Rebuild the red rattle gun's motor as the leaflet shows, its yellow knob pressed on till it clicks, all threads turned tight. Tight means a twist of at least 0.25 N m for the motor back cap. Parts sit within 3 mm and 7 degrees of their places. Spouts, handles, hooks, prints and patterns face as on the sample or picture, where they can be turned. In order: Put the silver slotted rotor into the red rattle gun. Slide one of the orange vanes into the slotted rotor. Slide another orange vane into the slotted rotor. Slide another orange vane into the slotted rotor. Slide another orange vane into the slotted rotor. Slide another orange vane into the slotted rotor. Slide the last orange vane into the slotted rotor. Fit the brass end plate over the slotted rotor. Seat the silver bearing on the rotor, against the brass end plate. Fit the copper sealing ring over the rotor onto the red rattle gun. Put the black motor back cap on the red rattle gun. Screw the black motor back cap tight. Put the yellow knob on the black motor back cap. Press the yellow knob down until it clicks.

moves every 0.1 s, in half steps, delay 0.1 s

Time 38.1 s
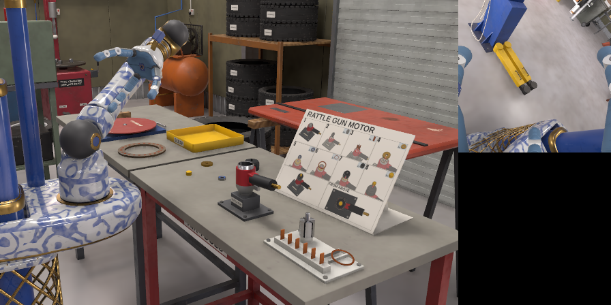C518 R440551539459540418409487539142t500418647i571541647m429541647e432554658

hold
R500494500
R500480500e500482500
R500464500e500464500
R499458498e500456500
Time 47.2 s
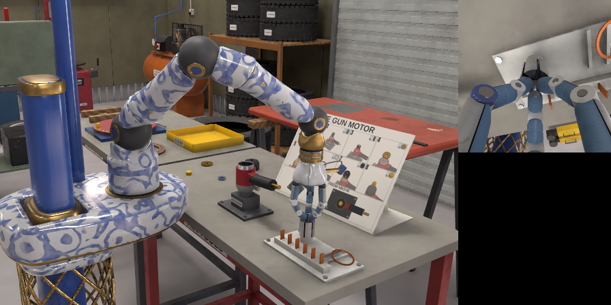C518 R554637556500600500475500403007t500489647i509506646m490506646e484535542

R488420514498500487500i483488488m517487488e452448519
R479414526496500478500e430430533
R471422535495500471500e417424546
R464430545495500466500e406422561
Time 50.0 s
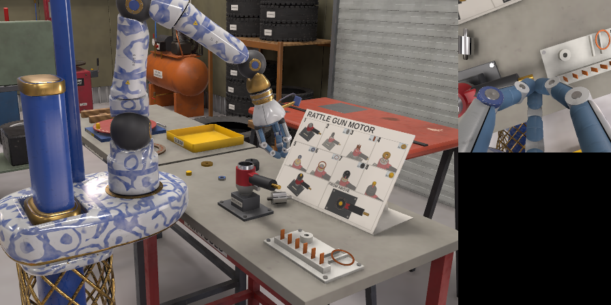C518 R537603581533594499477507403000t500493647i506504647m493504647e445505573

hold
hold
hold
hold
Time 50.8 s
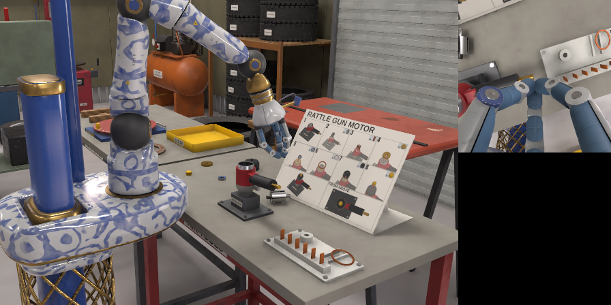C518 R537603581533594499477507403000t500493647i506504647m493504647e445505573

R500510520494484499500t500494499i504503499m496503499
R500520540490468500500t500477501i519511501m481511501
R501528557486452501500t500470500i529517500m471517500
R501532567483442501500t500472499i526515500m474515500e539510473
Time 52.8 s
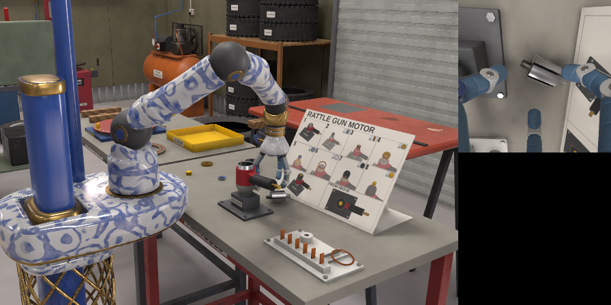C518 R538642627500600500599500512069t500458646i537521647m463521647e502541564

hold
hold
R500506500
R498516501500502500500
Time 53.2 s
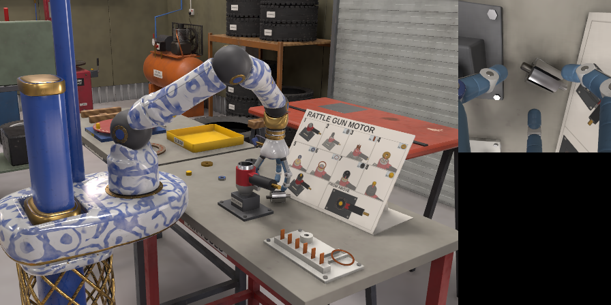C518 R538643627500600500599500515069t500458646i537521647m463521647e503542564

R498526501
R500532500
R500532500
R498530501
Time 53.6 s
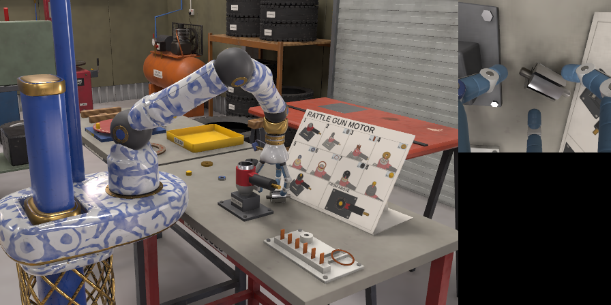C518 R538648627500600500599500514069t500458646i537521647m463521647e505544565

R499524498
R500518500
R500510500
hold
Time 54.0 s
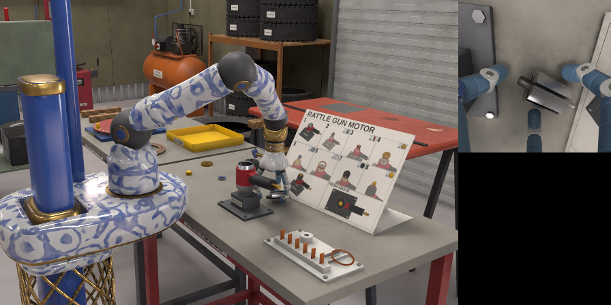C518 R538653627500600500599500514069t500458646i537521647m463521647e506546566

hold
Rt500502500i498499500m503499500
Rt500504500i496498500m505498500
Rt500505500i496498500m505498500
Rt500504500i496498500m505497500
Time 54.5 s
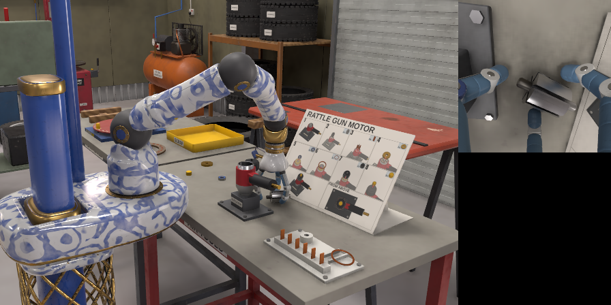C518 R538654627500600500599500514065t500459646i535520647m465520647e507546566

Rt500504500i496498500m505497500
Rt500504500i496498500m505497500
Rt500504500i496497500m505497500
Rt500504500i496497500m505497500
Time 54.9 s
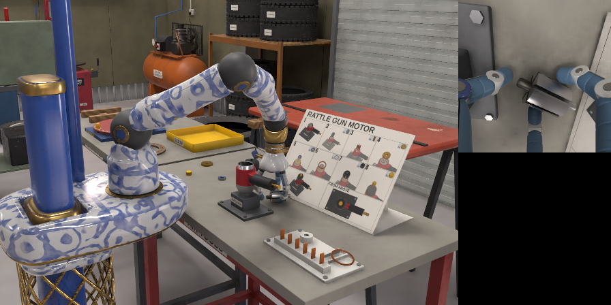C518 R538654627500600500599500514054t500465646i531518647m471517647e507546566

Rt500504500i496497500m505497500
Rt500504500i496498500m500500499
Rt500504500i500501500m500500499
Rt500504500
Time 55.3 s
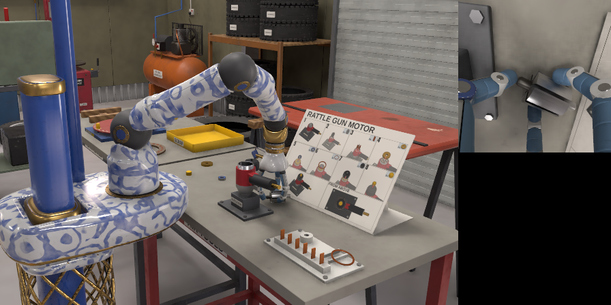C518 R538654627500600500599500514045t500470646i528515647m474515647e507546566

Rt500501500i497499499m503498499
Rt500504498i491495497m509495497
Rt500508497i486492495m514492495
Rt500510496i485492494m515492494
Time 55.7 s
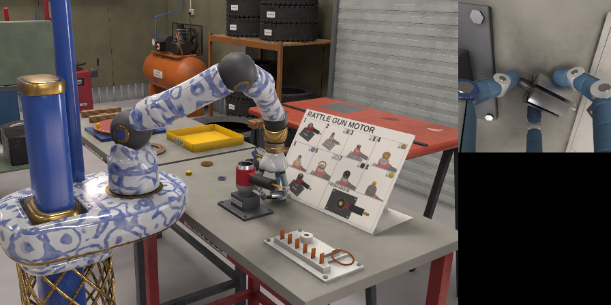C518 R538654627500600500599500514042t500472646i527515646m475514646e507546566

Rt500509497
Rm514494495
Ri486494495
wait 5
R507484490502522496500e489488488
R514472479504546492500e477470483
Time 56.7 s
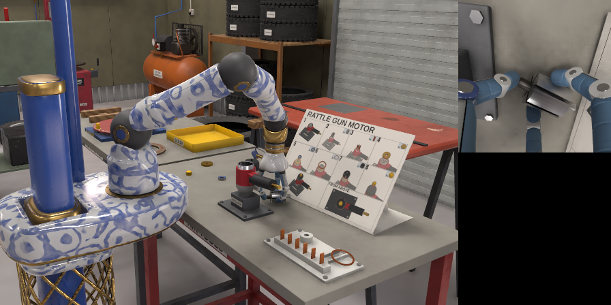C518 R538654627500600500599500513041t500473646i526514646m475513646e507547566

R517470469508558487500e466456485
R519474468511560484500t500505498i485495495m514496495e463454488
R522478466511564484500t500503499i487497496e464456492
R522482466510564487500t500501501i494498499m506498499e469462499
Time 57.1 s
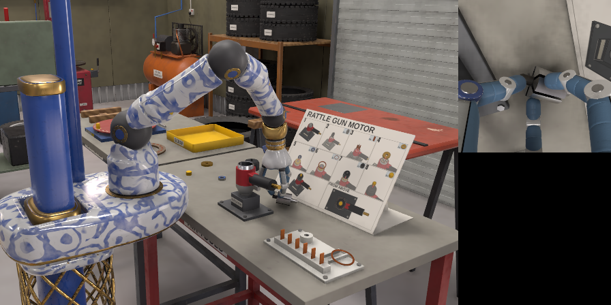C518 R542648621511599504595491471025t500481643i519510644m482509644e501539563

R522486466510564493500t500498502i497499500m503500500
R523486467510564500500
R521490474506552505500t500500501i495499499m505500499
R512494486502528503500t500502500m505499499
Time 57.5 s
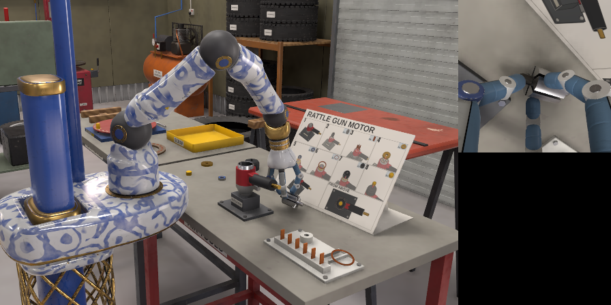C518 R547646614516599504572491431026t500479645i519510645m481508645e496533563

Ri494498498m506499498
R497496500500500500500t500502500
Rt500502500i493498498m507499498
Ri493498498
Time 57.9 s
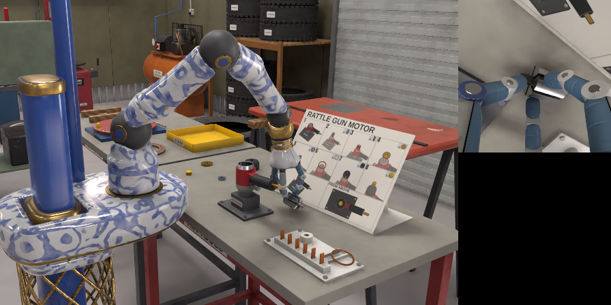C518 R548645613515599504567493426024t500482645i519509646m481508646e495533563

R500500500500500500500m507498498
R500500500500506503500t500501500
R503500500500516507500
R504502502498524511500
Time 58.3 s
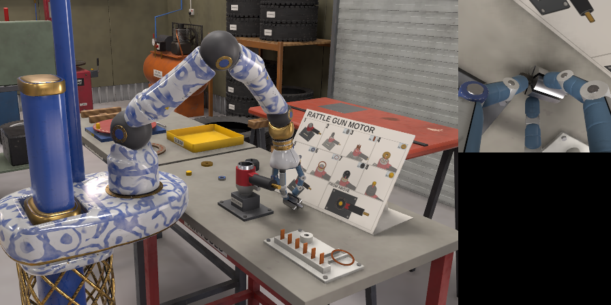C518 R548646613514599504564494424023t500483645i519509646m481507646e496533563

R504504502500530513500t500501500m508499498
R504506502498530514500i493497498
R504506502497528512500
R504506502497524510500i492497497m508499497
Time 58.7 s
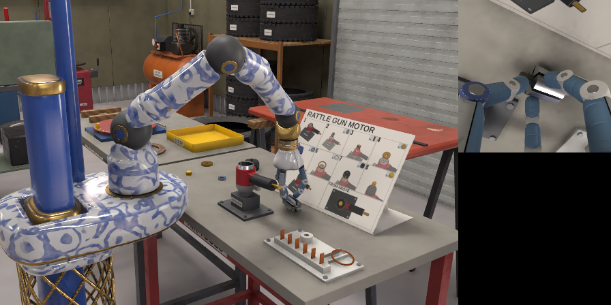C518 R549647613504600501548499412022t500484645i519509647m482507646e499536565

R504506502498518507500m508499497
Rt500502500i490498497m509498497
Ri491498497
R499498498500500500500
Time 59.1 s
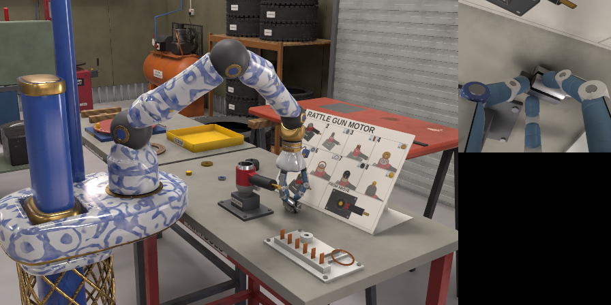C518 R549649613500600500538500408020t500485645i519508647m482507647e502539567

hold
hold
R500500500t500498500i493499497m507500497
Rt500490501i501504499m499505499
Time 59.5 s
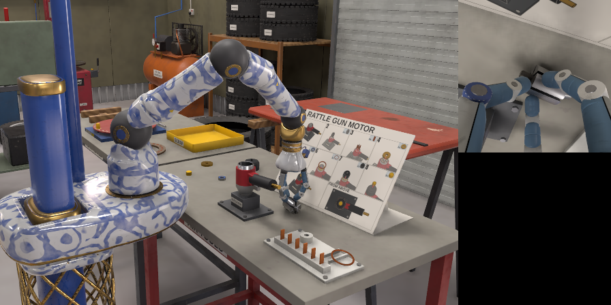C518 R549649613500600500538500408019t500486645i519507647m482506647e501539567

Rt500480502i511510500m488510500
Rt500478501i515511500m484512500
Ri514509500m485509500
Rt500493500i508505500m492505500
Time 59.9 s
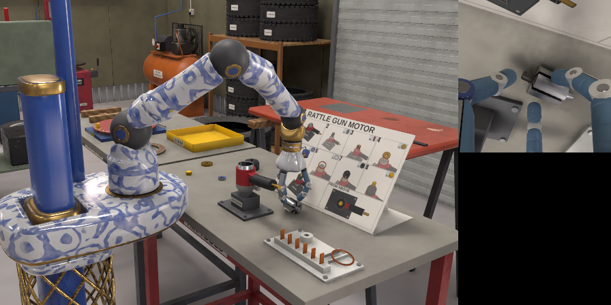C518 R549649613500600500538500408052t500465646i529516647m471516647e502539567

Ri503502500
hold
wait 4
R504504492513496508500t500501500i498499500m502499500
R508506484527492512500t500505499i493496499m507497499
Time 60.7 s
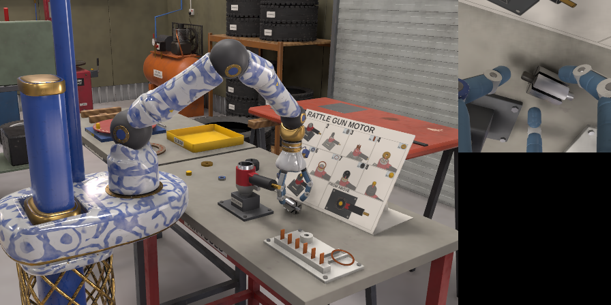C518 R549649613500600500538500408062t500461646i534519647m466519646e501539567

R509506478534494515500t500502500i498499500m502499500
R508502484534498515500t500506499i493496498m507496498
R508502487534500515500t500499500i502501500m498501500
R508504487534500515500e501564432
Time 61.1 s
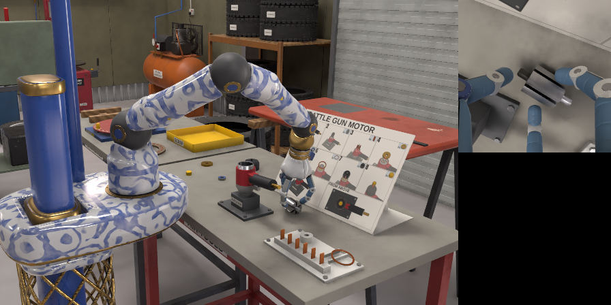C518 R550650610490597520541522411053t500465646i529517646m470517646e502547554

R506504485534500515500t500497501m496502501e500570437
R506504488534500515500e499570446
R506506491534500515500
R504506495534500515500
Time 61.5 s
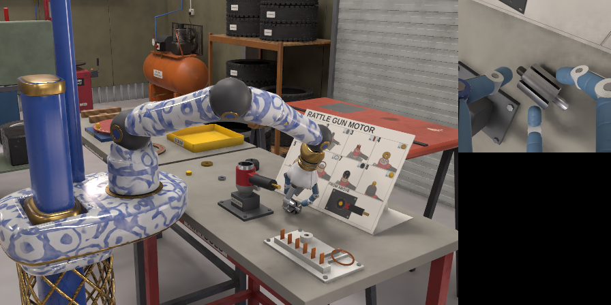C518 R551650608480588543537547420057t500463647i531518646m468518646e502560541

R502508496532500516500
R502506496532500516500
R501508494532500516500
R502508496534500515500
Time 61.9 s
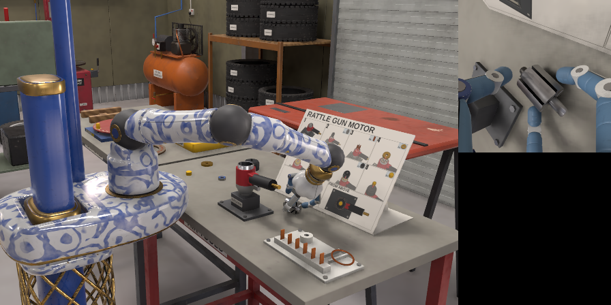C518 R552651608471573562531568434057t500463647i531518646m468518646e503575535

R500508500534500515500e501578492
R498508504531500514500
R498504504519500508500
hold
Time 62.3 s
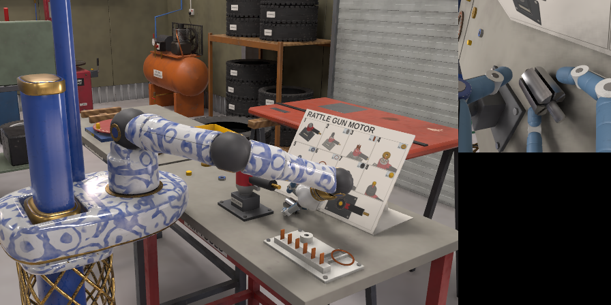C518 R551652608464553577522585452057t500463647i531518646m468518646e503590533

hold
hold
Rt500503500i498499500m502499500
R500500500t500505500i496498500m504498500
Rt500505500
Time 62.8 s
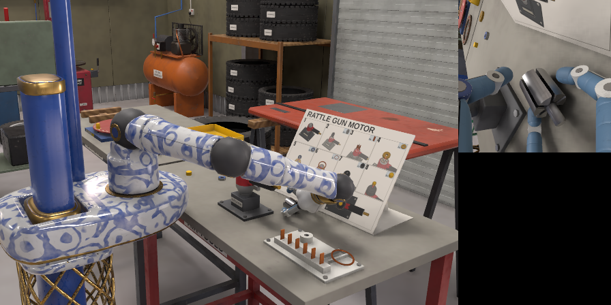C518 R551652608464550579522587455055t500465647i531518646m469518646e503591533

Rt500505500i496498500m504498500
Rt500505500i496498500m504498500
Rt500505500m504498500
Rt500505500i496498500m499501500
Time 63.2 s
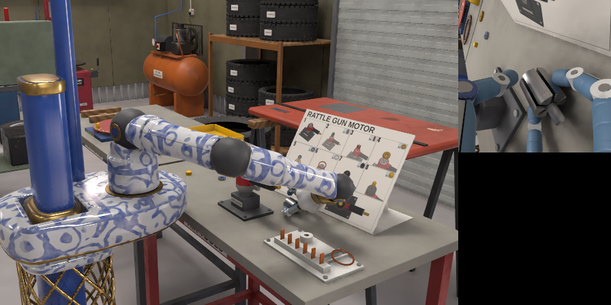C518 R551653608464550579522586455045t500471647i526515646m473516646e503591533

Rt500505500i501500500
Rt500505500
Rt500505500
Rt500505500
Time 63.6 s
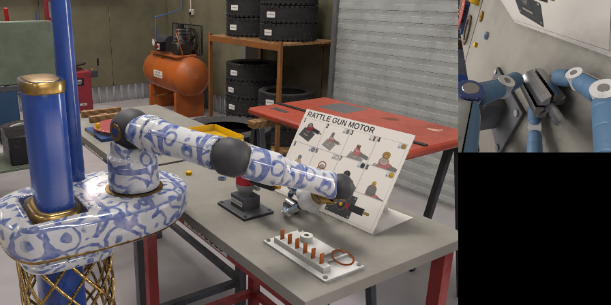C518 R551653608464550579522586455042t500477647i527515646m471517647e503591533

Rt500505500
Rt500505500
Rt500503498i495498499m505497499
Rt500505497i492496498m507495498
Rt500506497i492496498m508495498
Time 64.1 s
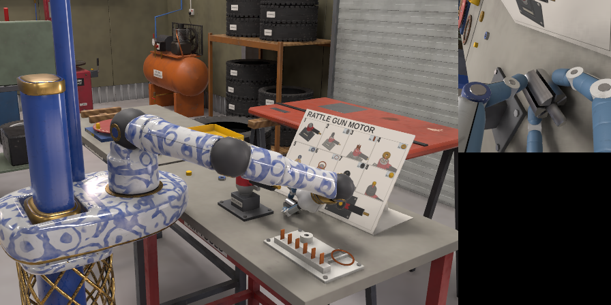C518 R551652608464550579522587455038t500482647i527515646m472516646e503591533

Ri492496498m508495498
Rt500507497i492495497m510495497
Rt500508497i491495497m511495497
Ri490494496m512494496
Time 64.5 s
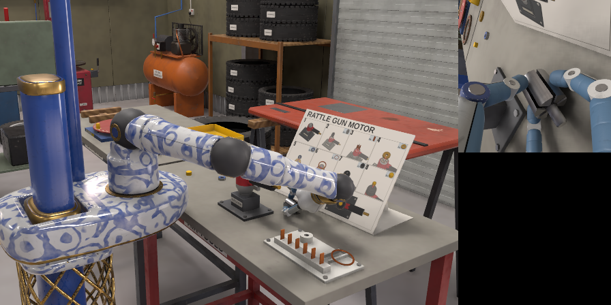C518 R551652608464550579522587455035t500483646i525514646m473515646e503591533

Rt500509496i489494495m513494495
Rt500510496i487493495m514493495
Rt500510495m515492494
R500500500t500511495i485493494m516491494
R502496499
